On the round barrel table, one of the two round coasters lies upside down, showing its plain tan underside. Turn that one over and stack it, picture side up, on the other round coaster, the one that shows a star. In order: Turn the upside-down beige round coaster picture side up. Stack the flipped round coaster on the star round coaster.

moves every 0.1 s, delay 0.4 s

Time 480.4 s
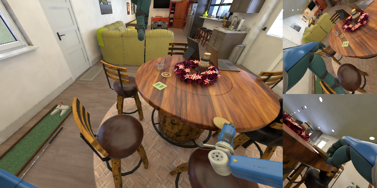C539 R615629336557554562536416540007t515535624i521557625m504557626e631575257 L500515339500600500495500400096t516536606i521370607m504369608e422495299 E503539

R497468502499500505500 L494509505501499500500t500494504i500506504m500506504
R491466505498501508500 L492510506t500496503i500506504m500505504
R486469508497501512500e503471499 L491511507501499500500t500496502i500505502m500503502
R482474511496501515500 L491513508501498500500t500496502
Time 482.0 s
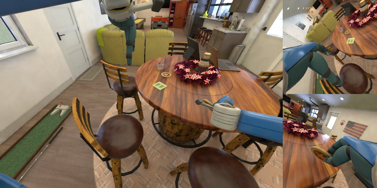C539 R593598347512586549581463546004t515536623i521555625m503555625e632556263 L489533347499600505502505400096t515515621i521391622m504390623e411504300 E503539

R480485513496502519500 L489518509501498500500
R481485513496502519500 L489518510501498500500
R481486512496502518500 L489518509502498500500
R482486512496502518500 L489518509
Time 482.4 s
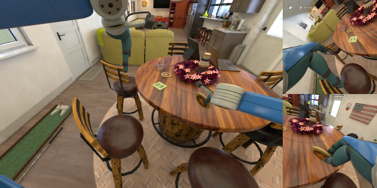C539 R583592352489589544589489545004t515536623i521555625m503555625e630555269 L485540351499600508505508400096t515518620i521389622m504389623e407507300 E503539

R482486511496501519500 L489517509501498500500
R483486511496501519500 L488518509501498499500
R483487511496502519500e498496504 L489517509501498500500
R483487511496502519500e498498504 L489517509501498500500e492502495
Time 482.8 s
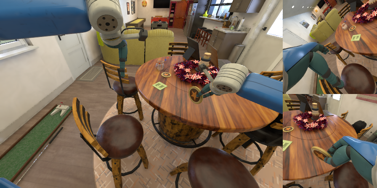C539 R574585356466585539589516542004t515536623i521555625m503555625e628555273 L481547354499600510508510401096t515518620i521389622m504389623e404510300 E503539

R483487510495502519500 L490517509502498500500
R483487511496502519500 L491515508
R483489511496502518500 L491515508501499500500
R483488511496502518500 L492513507501498500500
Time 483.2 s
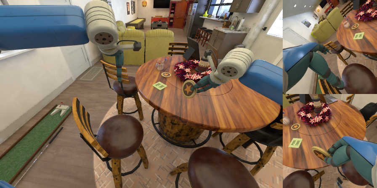C539 R566578360444575535582543538004t515536623i521555625m503555625e626555277 L476554357499599511510511401096t515518620i521389622m504389623e401513300 E503539

R482487511496502519500 L493512506
R483488510496502518500 L494511506
R484489509496501516500 L495509505500499500500
R487491508497501513500 L496507504501499500500
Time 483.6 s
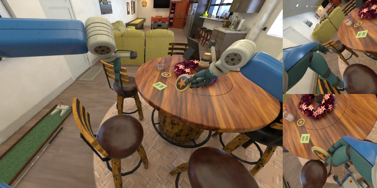C539 R558572364427560533568566533004t515536623i521555625m503555625e623558281 L472560360498599513512513402096t515518620i521389622m504389623e399516299 E503539

R490494506498501509500 L496506504
R495498504499501505500
Rt500511497i499488495m501494498
L500502501
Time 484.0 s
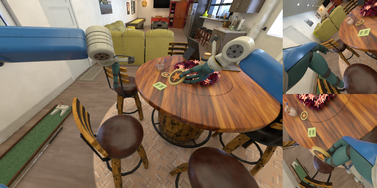C539 R550566367415541532550583527004t515536623i521555625m503555625e620562285 L470564362498599514514514402096t515518620i521389622m504389623e397518300 E503539

hold
hold
hold
L500502502
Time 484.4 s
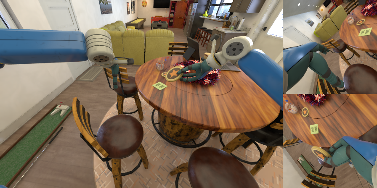C539 R548563369412534532542587524004t515536623i521555625m503555625e619563286 L469565363498599515515515402096t515518620i521389622m504389623e397519299 E503539

L499503503
hold
hold
L500501502
hold
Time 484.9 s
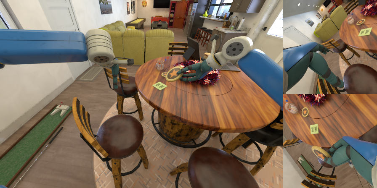C539 R548563369412534532542587524004t515535624i520555625m504555625e619563286 L469566363498599515515515402096t515518620i521389622m504389623e397519300 E503539

B499503498
B495511493
B489523486
B484536479
B480547473
B477554469
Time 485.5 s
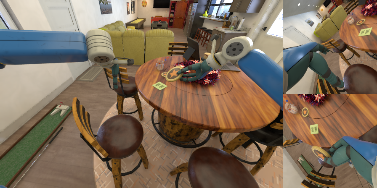C539 R548564369412534532542587524004t515535624i520555625m504555625e619563286 L469566363498599515515515402096t515518620i521389622m504389623e397519300 E503539

R491500501 B475556467
B476555467
B478550470
B481542474
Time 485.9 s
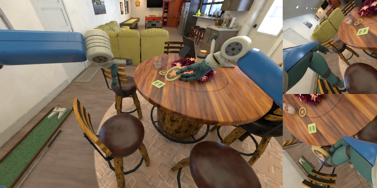C539 R546564368411533532542587524004t515535624i520555625m504555625e615563286 L467566363497599515515515402096t515518620i521389622m504389623e392519298 E503539

B486532480
B492519488
hold
B499503498
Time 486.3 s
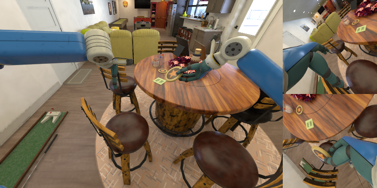C539 R548563369412534532543587525004t515535624i520555625m504555625e620563287 L469566363498599515515515402096t515518620i521389622m504389623e398519300 E503539

B500506496
B500511492
B499516488
B499521485
